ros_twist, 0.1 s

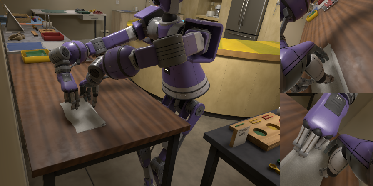R 547 -5 934, -1 1 -100, -1 100 1, 48, tips 15 15 124, 24 78 126, 6 78 126, -10 40 66. L 469 12 940, 0 -1 -100, -12 99 -1, 48, tips 15 -16 125, 24 -78 126, 7 -79 125, -10 -41 66. Base. Camera 780 883 1409, -50 -76 -41, -85 52 8

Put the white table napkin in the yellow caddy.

right_twist: {linear: {x: 0.002, y: 0.025, z: -0.076}, angular: {x: -0.01, y: 0.00, z: 0.12}}
right_gripper: {position: 0.048}
right_thumb: {thumb_x: 0.000, thumb_y: 0.000, thumb_z: 0.000}
right_index: {index_x: 0.000, index_y: 0.000, index_z: 0.000}
right_middle: {middle_x: 0.000, middle_y: 0.000, middle_z: 0.000}
right_ring: {ring_x: 0.000, ring_y: 0.000, ring_z: 0.000}
left_twist: {linear: {x: -0.001, y: -0.017, z: -0.078}, angular: {x: 0.03, y: 0.02, z: -0.13}}
left_gripper: {position: 0.048}
left_thumb: {thumb_x: 0.000, thumb_y: 0.000, thumb_z: 0.000}
left_index: {index_x: 0.000, index_y: 0.000, index_z: 0.000}
left_middle: {middle_x: 0.000, middle_y: 0.000, middle_z: 0.000}
left_ring: {ring_x: 0.000, ring_y: 0.000, ring_z: 0.000}
cmd_vel: {linear: {x: 0.000, y: 0.000}, angular: {z: 0.00}}
